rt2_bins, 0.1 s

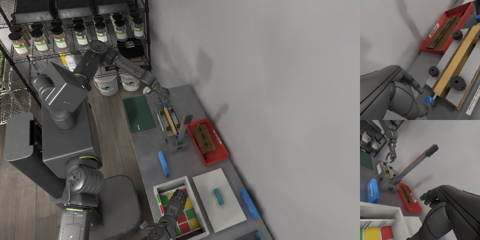R 365 -339 1042, 31 33 -89, 61 65 45, 81, tips 13 -11 103, 18 89 104, 3 89 105, -11 90 102, -24 88 86. L 521 267 953, 0 0 -100, -93 36 0, 11, tips 12 -23 104, 13 -56 105, 5 -37 59, -8 -34 52, -18 -33 47. Base. Camera 232 -575 1978, 26 54 -80, 93 -35 7

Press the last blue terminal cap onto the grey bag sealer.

0 128 128 128 128 128 128 0 128 128 128 128 128 128 128 128 128 128 128 128 128 128 128 128 128 128 128 128 128 244 128 127 128 128 129 128 128 128 128 128 128 128 128 128 128 128 128 128
